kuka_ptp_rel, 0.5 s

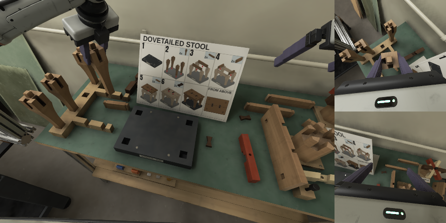R joints 68 69 -43 118 -112 95 47, 513 -361 311, 57 -7 -82, -13 -99 0, 128. L joints 90 31 -78 84 57 -107 -85, 604 265 262, 33 40 -86, 77 -63 0, 48. Torso joints 372. Base. Head 2 52. Camera 145 3 554, 62 2 -79, 3 -100 0

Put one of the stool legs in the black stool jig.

R: PTP_REL {A1 -0.01, A2 0.10, A3 -0.10, A4 0.13, A5 -0.01, A6 -0.11, A7 0.10}
L: PTP_REL {A1 2.57, A2 -7.34, A3 -1.96, A4 11.69, A5 5.24, A6 4.91, A7 -5.51}
L: GRIP(37.8)
